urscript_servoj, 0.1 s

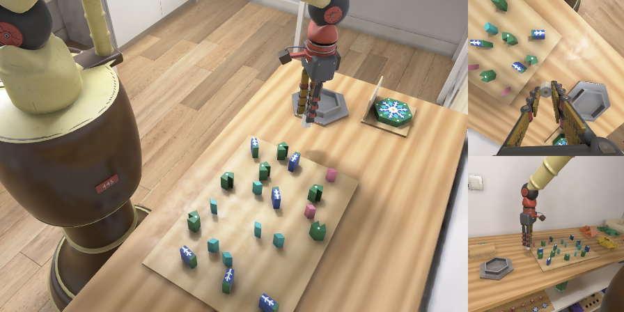R joints -47 28 26 83 -1 43 -7, 461 461 123, 1 -1 -100, -81 58 -1, 24. Torso joints 251. Camera 855 -209 773, -47 48 -74, 71 70 1
servoj([-0.8241, 0.4925, 0.4508, 1.4428, -0.0143, 0.7521, -0.1155])
rq_move(208)
set_torso([0.251])

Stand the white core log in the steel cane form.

servoj([-0.9177, 0.5628, 0.4194, 1.3550, -0.0035, 0.7924, -0.1697])
rq_move(255)
